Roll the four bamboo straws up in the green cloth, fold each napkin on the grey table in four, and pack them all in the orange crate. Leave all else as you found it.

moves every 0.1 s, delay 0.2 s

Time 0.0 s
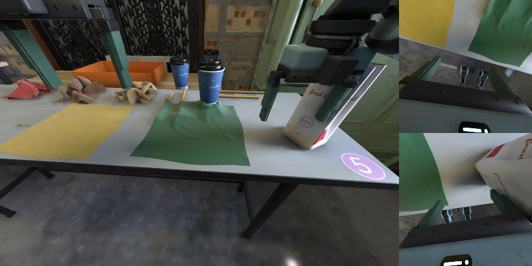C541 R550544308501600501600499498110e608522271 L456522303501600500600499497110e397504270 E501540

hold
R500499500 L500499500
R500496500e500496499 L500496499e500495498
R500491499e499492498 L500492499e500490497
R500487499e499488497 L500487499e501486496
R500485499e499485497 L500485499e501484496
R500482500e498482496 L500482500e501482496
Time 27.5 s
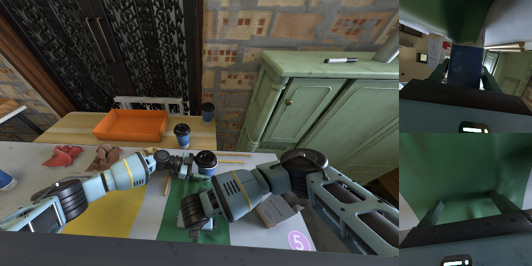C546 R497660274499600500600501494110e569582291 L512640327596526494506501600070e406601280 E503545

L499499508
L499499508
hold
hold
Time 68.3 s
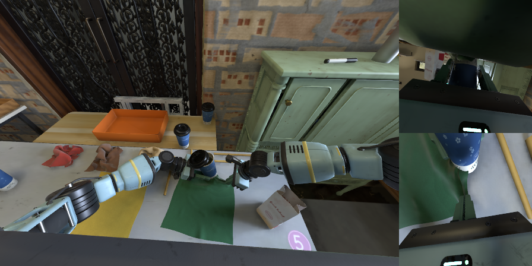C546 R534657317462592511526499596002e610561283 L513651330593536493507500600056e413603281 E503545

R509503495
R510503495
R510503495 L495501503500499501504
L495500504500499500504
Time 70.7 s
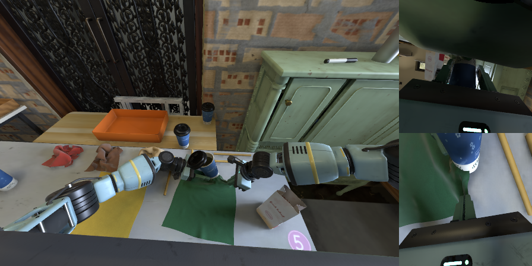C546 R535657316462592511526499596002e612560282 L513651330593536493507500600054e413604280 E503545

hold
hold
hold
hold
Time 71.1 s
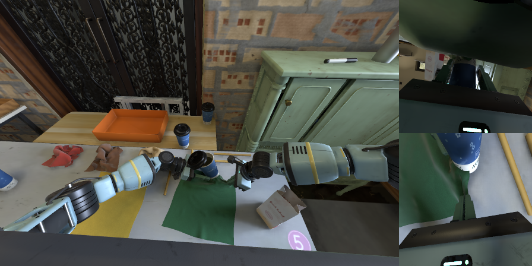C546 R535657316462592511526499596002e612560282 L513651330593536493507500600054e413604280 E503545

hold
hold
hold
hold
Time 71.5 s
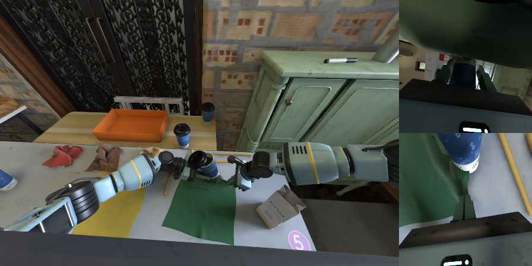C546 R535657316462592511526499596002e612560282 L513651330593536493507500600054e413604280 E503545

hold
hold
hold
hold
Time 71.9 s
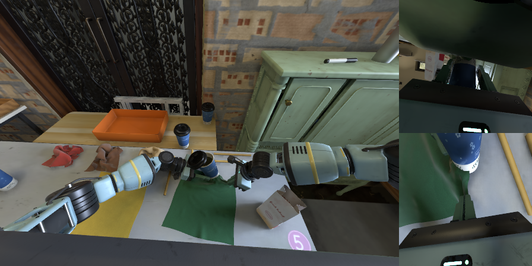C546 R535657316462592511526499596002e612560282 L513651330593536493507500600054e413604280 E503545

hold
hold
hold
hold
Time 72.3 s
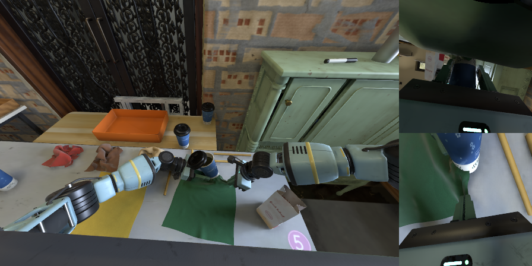C546 R535657316462592511526499596002e612560282 L513651330593536493507500600054e413604280 E503545

hold
hold
hold
hold
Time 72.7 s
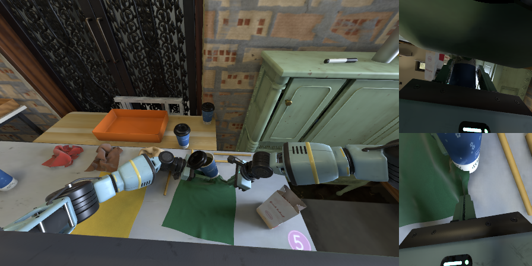C546 R535657316462592511526499596002e612560282 L513651330593536493507500600054e413604280 E503545

hold
hold
hold
hold
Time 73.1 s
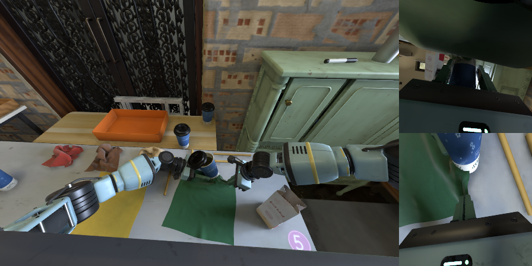C546 R535657316462592511526499596002e612560282 L513651330593536493507500600054e413604280 E503545

hold
hold
hold
hold
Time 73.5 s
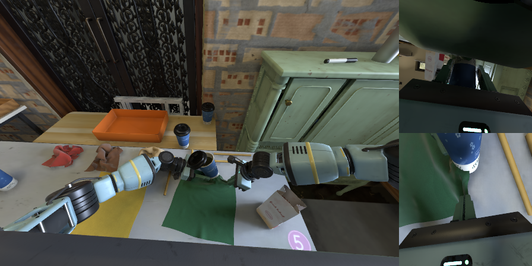C546 R535657316462592511526499596002e612560282 L513651330593536493507500600054e413604280 E503545

hold
hold
hold
hold
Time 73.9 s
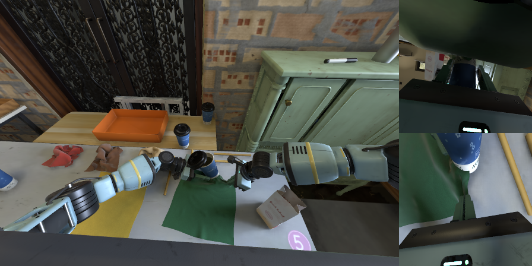C546 R535657316462592511526499596002e612560282 L513651330593536493507500600054e413604280 E503545

hold
hold
hold
hold
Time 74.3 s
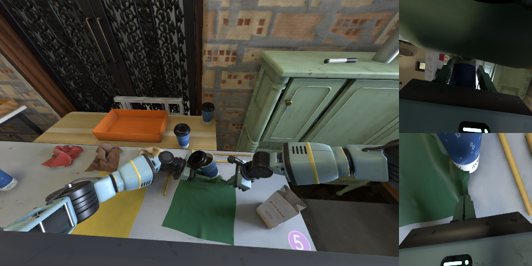C546 R535657316462592511526499596002e612560282 L513651330593536493507500600054e413604280 E503545

hold
hold
hold
hold
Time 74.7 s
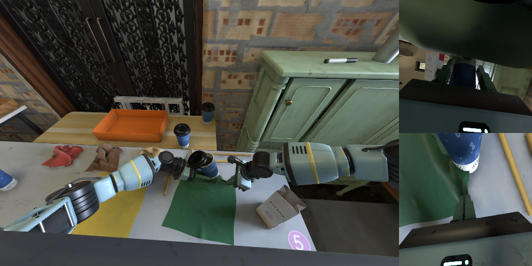C546 R535657316462592511526499596002e612560282 L513651330593536493507500600054e413604280 E503545

hold
hold
hold
hold
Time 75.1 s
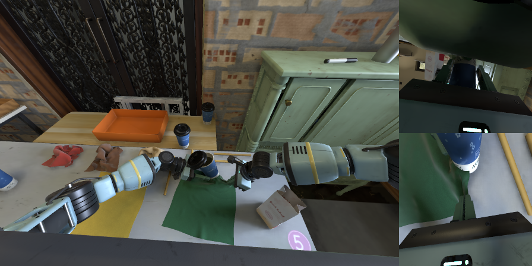C546 R535657316462592511526499596002e612560282 L513651330593536493507500600054e413604280 E503545

hold
hold
hold
hold
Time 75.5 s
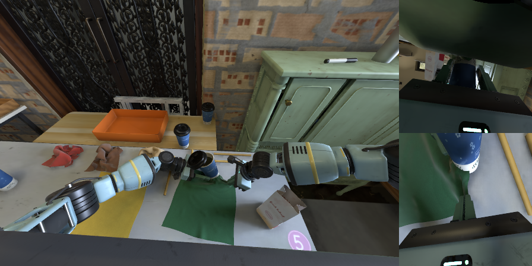C546 R535657316462592511526499596002e612560282 L513651330593536493507500600054e413604280 E503545

hold
hold
hold
hold
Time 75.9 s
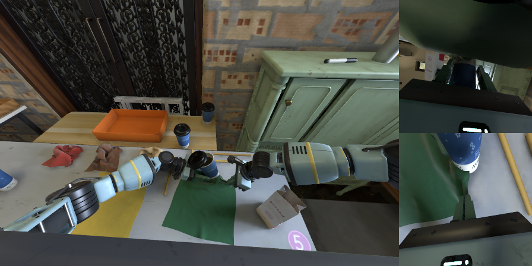C546 R535657316462592511526499596002e612560282 L513651330593536493507500600054e413604280 E503545

R502503499
R499504500
R496504501
R494503502
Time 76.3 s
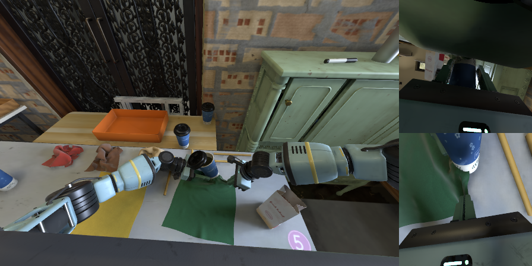C546 R535657317463592511526500596002e611560282 L513651330593536493507500600054e413604281 E503545

R493502503
R494501503
R496500502
hold
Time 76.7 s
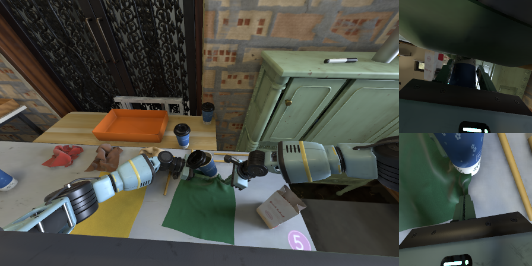C546 R533658317464593510527500596002e609561284 L512651331593536494506500600054e412603280 E503545

hold
hold
hold
hold
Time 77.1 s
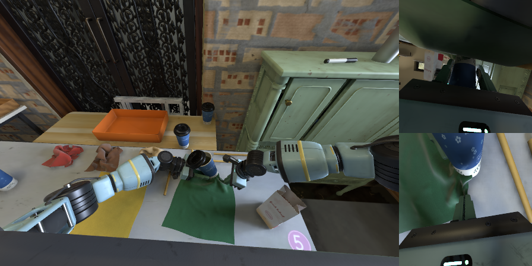C546 R532658318464593510527500596002e608562284 L512651331593536494506500600054e412603280 E503545

hold
hold
hold
hold
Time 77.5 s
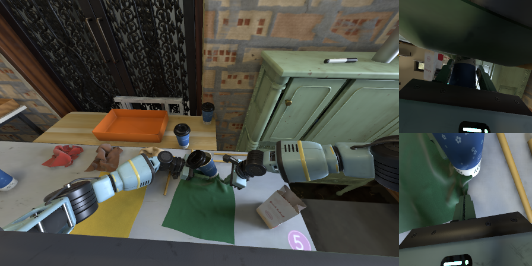C546 R532658318464593510527500596002e608562284 L512651331593536494506500600054e412603280 E503545

hold
hold
hold
hold
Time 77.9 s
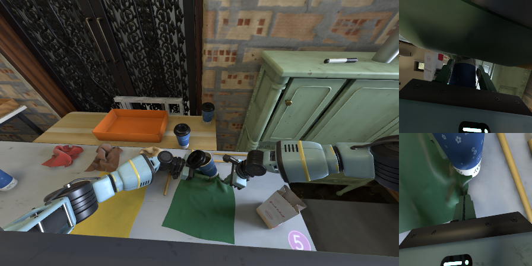C546 R532658318464593510527500596002e608562284 L512651331593536494506500600054e412603280 E503545

hold
hold
hold
hold
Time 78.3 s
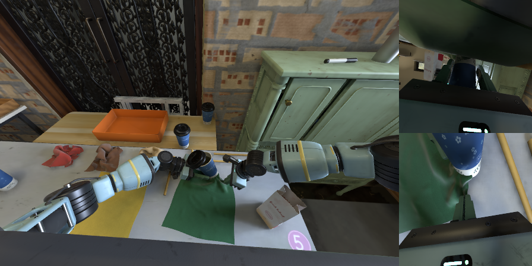C546 R532658318464593510527500596002e608562284 L512651331593536494506500600054e412603280 E503545

hold
hold
hold
hold
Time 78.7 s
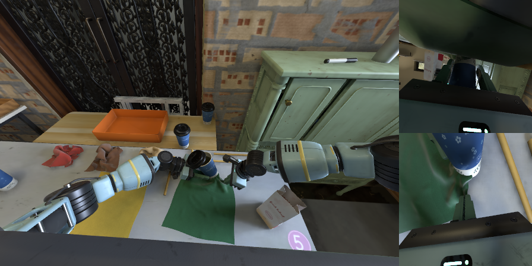C546 R532658318464593510527500596002e608562284 L512651331593536494506500600054e412603280 E503545

hold
hold
hold
R500500500500500500516
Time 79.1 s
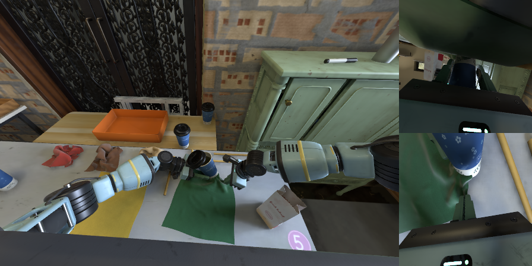C546 R532658318464593510527500596002e608562284 L512651331593536494506500600054e412603280 E503545

hold
hold
hold
R500500500500500500517
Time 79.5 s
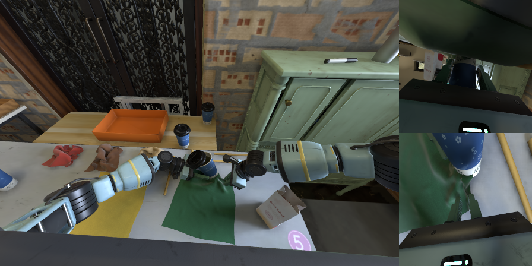C546 R532658318464593510527500596018e608562284 L512651331593536494506500600054e412603280 E503545

hold
hold
hold
hold
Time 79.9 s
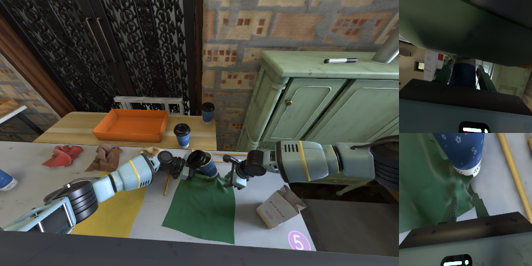C546 R532658318464593510527500596035e608562284 L512651331593536494506500600054e412603280 E503545

R505489501
R512474502
R517464504e518475491
R518464503e518475490
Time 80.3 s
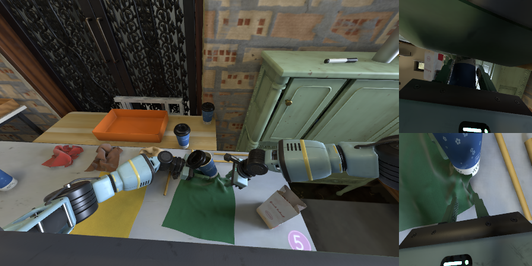C546 R533654318464593510527500596035e609561284 L512651331593536494506500600054e412603280 E503545

R512475502
R505490501
hold
R500500500
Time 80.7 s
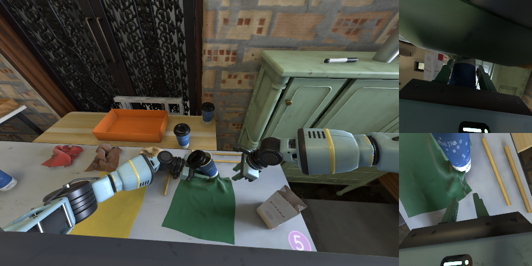C546 R539642319464593510527500596035e616551280 L512651331593536495506499600054e412603280 E503545

hold
hold
L499500500500500502500
L499500501500500504500
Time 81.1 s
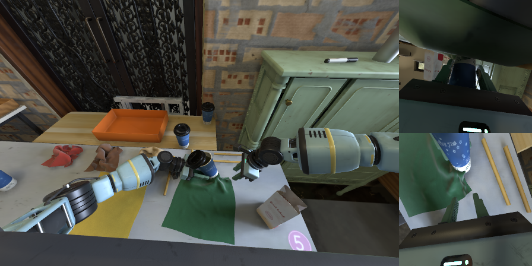C546 R540641319464593510527500596035e616551279 L512651330593536494506500600054e412603280 E503545

L498500501501500505500
L498500501501500505500
L498500501501500504500
L498500502501500504500
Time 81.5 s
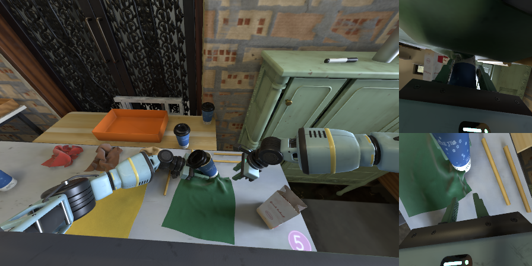C546 R540641319464593510527500596035e616551279 L512651331591540494506500600054e411601282 E503545

L498499502501500505500
L498499502501500505500e497488507
L498500501501500504500
L499500500500500504500
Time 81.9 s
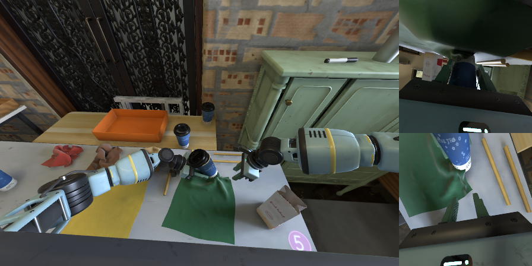C546 R540641319464593510527500596035e616551279 L511651331588548495506499600054e410598284 E503545

L499500500500500504500
L498500500501500504500
L498500501501500504500
L497501501500500505500
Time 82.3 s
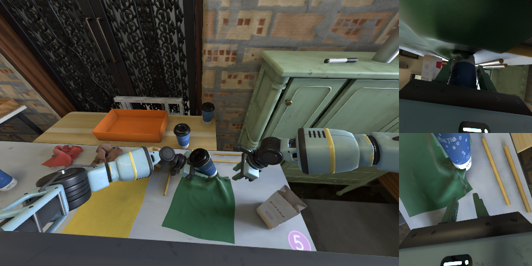C546 R540642319464593510527500596035e616551279 L510651332585553496506498600054e409595286 E503545

L498501501501500505500
L497501501501500505500
L497502501501500505500
L497502502500500505500
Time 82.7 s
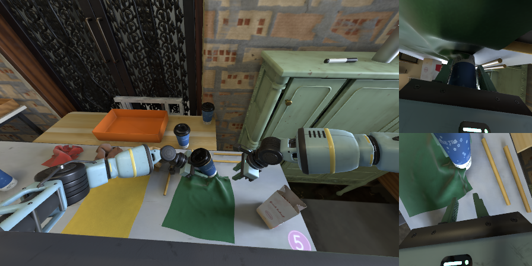C546 R539642319464593510527500596035e616551280 L510651332581558496506497600054e409591289 E503545

L497502501500500505500
L496503502501500505500
L497503501501500505504
L497503501501500505500
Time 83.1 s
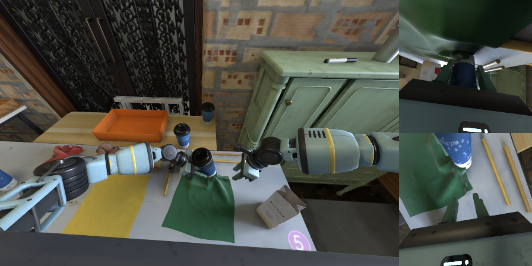C546 R539642319464593510527500596035e616551280 L509651332577563497506498600053e409588291 E503545

L497503501501500505500
L498501501501501504504
L499501500500500503500
L501500500500500501504
